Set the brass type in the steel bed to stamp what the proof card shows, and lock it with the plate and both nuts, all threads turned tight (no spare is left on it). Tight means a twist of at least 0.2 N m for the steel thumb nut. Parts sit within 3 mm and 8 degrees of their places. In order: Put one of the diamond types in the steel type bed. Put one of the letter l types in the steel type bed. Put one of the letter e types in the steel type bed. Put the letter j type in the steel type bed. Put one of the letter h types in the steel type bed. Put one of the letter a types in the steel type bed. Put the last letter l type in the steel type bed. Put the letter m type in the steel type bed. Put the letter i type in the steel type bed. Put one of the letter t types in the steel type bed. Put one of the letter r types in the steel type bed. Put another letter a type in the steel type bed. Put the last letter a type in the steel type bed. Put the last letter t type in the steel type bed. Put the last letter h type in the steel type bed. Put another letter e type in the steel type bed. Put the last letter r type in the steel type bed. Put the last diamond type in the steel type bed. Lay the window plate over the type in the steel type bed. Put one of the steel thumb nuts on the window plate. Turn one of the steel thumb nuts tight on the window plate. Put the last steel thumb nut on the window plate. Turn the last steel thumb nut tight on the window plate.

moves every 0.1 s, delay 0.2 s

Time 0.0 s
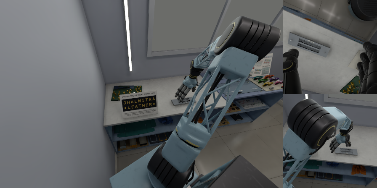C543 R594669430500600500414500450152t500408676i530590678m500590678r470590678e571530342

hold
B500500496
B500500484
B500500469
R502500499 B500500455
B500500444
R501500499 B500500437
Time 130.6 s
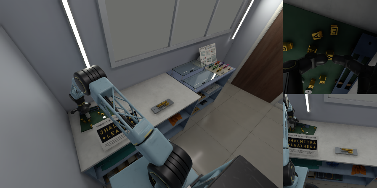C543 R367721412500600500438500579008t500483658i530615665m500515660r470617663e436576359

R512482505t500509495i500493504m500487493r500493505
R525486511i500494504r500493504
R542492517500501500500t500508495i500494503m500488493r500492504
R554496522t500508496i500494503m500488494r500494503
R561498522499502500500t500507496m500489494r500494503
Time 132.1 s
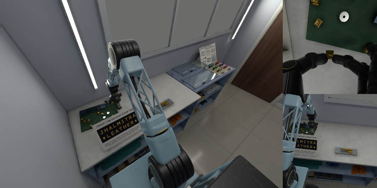C543 R439712431500600500442500582008t500483658i530595676m500515660r470595676e476552372

R566500509
R565500508500501500500
R566499508500502500500
R567499508
R566500507
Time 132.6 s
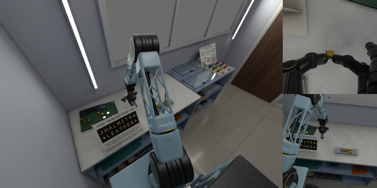C543 R474712436500600500443500582008t500483658i530595676m500515660r470595676e498547376

R566500507500501500500
R566500506
R566501506500501499500
R562504505
R554506504500501500500
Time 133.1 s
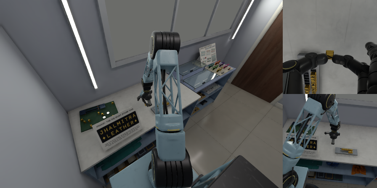C543 R510712439500600500445500584008t500483658i530595676m500515660r470595676e520546377

R542507503500501500500
R525506502
R511504501
R503502500
hold
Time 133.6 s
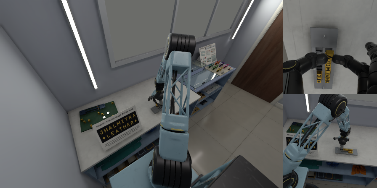C543 R535715441500600500446500584008t500483658i530595676m500515660r470595676e536549379

hold
hold
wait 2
R499501500
R499504499501500499500
R499506499
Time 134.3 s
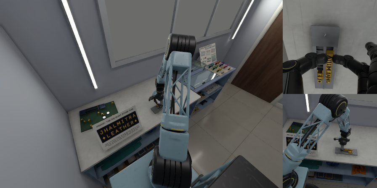C543 R536715441500600500446500584008t500483658i530595676m500515660r470595676e536549379

R499505499501500499500
R500505500
R500505500
R501506500
R501506500
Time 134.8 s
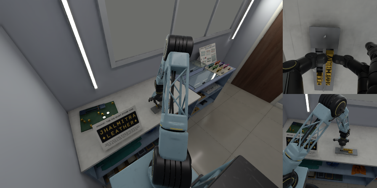C543 R536718441502600501446500584008t500483658i530595676m500515660r470595676e534551381

R500505500
R499505500
R500506500
R500504500
R500501500
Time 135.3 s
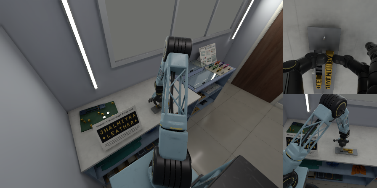C543 R536721441502600501446500584008t500483658i530595676m500515660r470595676e534552382

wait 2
R500500500
Rt500503499m500495498
Rt500499500m500499500
Rm500501500
Rt500499500
Rt500498500m500502500
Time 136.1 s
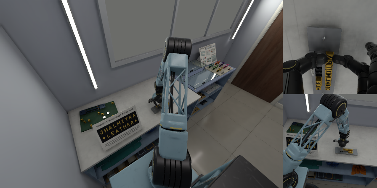C543 R536722441502600501446500584008t500483658i530595676m500515660r470595676e534553382

Rt500497500i500514492m500503500r500514492
Ri500519489r500519489
Ri500523485r500523485
Ri500517488r500517488
Ri500511492r500511492
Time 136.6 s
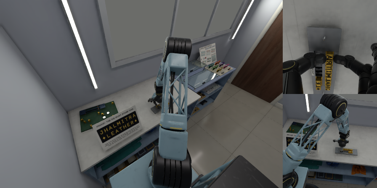C543 R536722441502600501446500584015t500480658i530612666m500518660r470612666e534553382

R500496500i500506495r500506495
R500491500r500503498
R493486499
R483485499500499500500i500503497r500504496
R466487500500497500500i500503497r500504497
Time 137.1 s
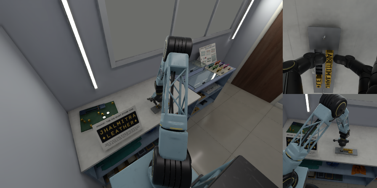C543 R535719441502600502446499584015t500480658i530620661m500518660r470622660e533551381

R447490499500496501500
R435495498500496501500r500502498
R431498497500495500500i500503497
R430499496500495500500i500503497
R430500495500495500500i500503497
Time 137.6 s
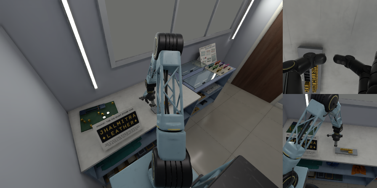C543 R511714440501600502441499581015t500480658i530619662m500518660r470625657e522548379

R431500493500495501500i500507494
R431500492500496501500
R431500490500496501500i500508493
R430500488500495501500i500503497
R431500487500495501500
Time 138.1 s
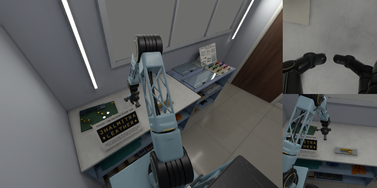C543 R474714438500600502435499576015t500480658i530623659m500518660r470625657e499549378

R432499486500495500500
R432499484501495500500
R432500481501495501500
R434500479500496501500
R435500478500496501500
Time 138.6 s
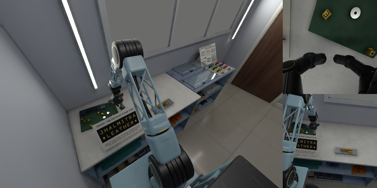C543 R433714430499600502427498569015t500480658i530625657m500518660r470625657e474553372

R434500476500496501500
R435500474500496501500
R436500473501496501500
R437500471501495501500e469512485
R438500469500496501500
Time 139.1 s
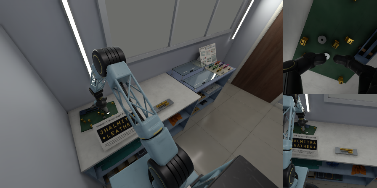C543 R401714419498600502423498564015t500480658i530625657m500518660r470625657e459558366

R440501468500496501500
R445504469500496501500
R452507472500497501500
R467508481
R482507489500499501500
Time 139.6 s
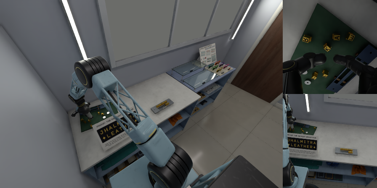C543 R367716401498600502418497558015t500480658i530625657m500518660r470625657e439567356

R493504495
hold
hold
R501501500
R501506501
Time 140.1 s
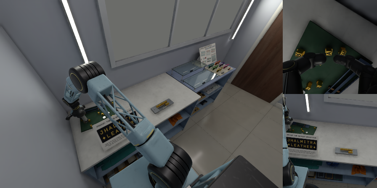C543 R362718398497600502418497557015t500480658i530625657m500518660r470625657e436570354

R501511501
R501512501
R500510500
R500506500
R500503500t500502500m500498500
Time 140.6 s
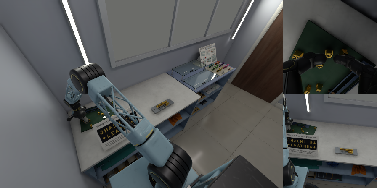C543 R362722399497600502418497557015t500480658i530625657m500518660r470625657e435572355

R501501500
Rt500505498i500498502m500493497r500497502
Rt500510494i500493506m500484491r500493506
Rt500512493i500493506m500481489r500493506
R500500500t500512493i500492506r500492506
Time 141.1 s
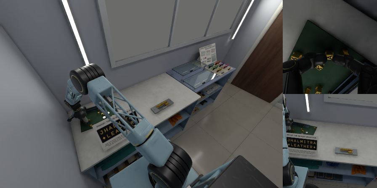C543 R362724399497600502418496557009t500482658i530624658m500515659r470623658e434573355

R500499500t500513493i500492506m500480489r500492506
R500494500t500514492i500492506m500479488r500492506
R500488500i500492505r500492505
R500481500t500513493i500492505m500482489r500492505
R502477500500501500500t500511494i500492505m500484491r500492505
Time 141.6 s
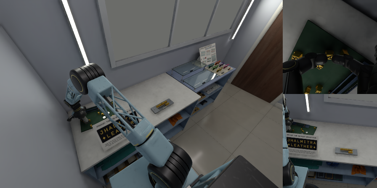C543 R362721399497600502418496557008t500483658i530610668m500514660r470610668e435572355

R510479503500505500500t500509495i500492505m500487493r500492505
R522485507500510499500t500508495i500492504m500488493r500492504
R541491512500519499500t500507496i500495502m500490495
R556493517500527500500t500506496i500497501m500491495r500496502
R566495519499532500500i500496502r500496501
